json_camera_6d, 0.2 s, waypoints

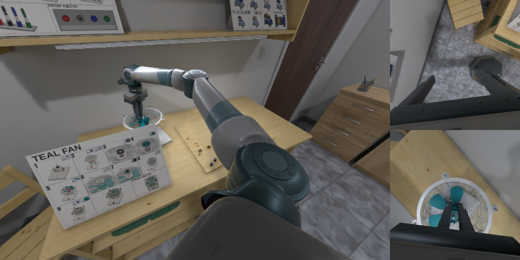R -347 -86 810, -16 75 64, 41 -54 73, 19. L -568 386 -120, 0 76 64, 56 -53 63, 128. Base. Head -56 40. Camera 605, 0 -76 -64
{"right": {"position": [-0.347, -0.086, 0.810], "rotation": [-0.898, -0.378, 0.226, 0.412, -0.541, 0.733], "gripper": 0.019}, "left": {"position": [-0.568, 0.386, -0.120], "rotation": [-0.826, -0.364, 0.431, 0.564, -0.532, 0.631], "gripper": 0.128}, "base": [0.000, 0.000, 0.000], "head": [-0.971, 0.699]}

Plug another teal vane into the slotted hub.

{"right": {"position": [-0.345, -0.101, 0.798], "rotation": [-0.897, -0.380, 0.225, 0.412, -0.541, 0.733], "gripper": 0.019}, "left": {"position": [-0.568, 0.386, -0.121], "rotation": [-0.826, -0.363, 0.432, 0.564, -0.532, 0.632], "gripper": 0.128}, "base": [0.000, 0.000, 0.000], "head": [-0.970, 0.699]}
